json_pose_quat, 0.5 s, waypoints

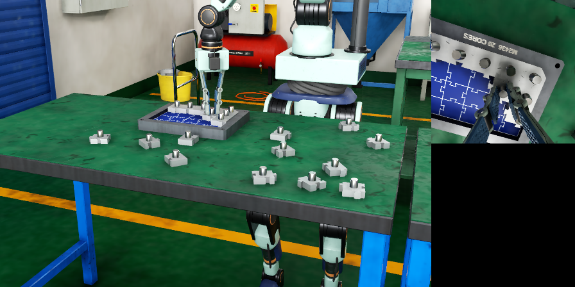R 316 -244 55, 0 0 -100, -55 83 -1, 17. Base. Camera 1749 359 480, -87 -36 -33, -38 92 0
{"arm": {"position": [0.316, -0.244, 0.055], "rotation": [0.001, -0.288, 0.958, -0.002], "gripper": 0.017}, "base": [0.000, 0.000, 0.000]}

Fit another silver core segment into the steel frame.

{"arm": {"position": [0.316, -0.244, 0.057], "gripper": 0.029}}
